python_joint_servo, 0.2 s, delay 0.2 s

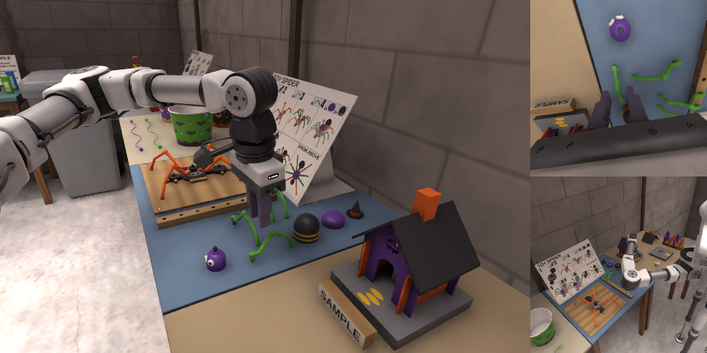R joints -50 96 80 125 83 93 118, 631 -95 100, 7 -2 -100, 24 97 0, 26. Torso joints 541. Base. Camera 315 -437 414, 62 64 -45, 72 -69 1
arm.servo_j([-0.868, 1.681, 1.394, 2.183, 1.443, 1.615, 2.051])
arm.gripper.move(0.026)
torso.move(0.541)
base.move(0.000, 0.000, 0.000)

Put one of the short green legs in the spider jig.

arm.servo_j([-0.857, 1.674, 1.405, 2.191, 1.460, 1.604, 2.040])
torso.move(0.540)
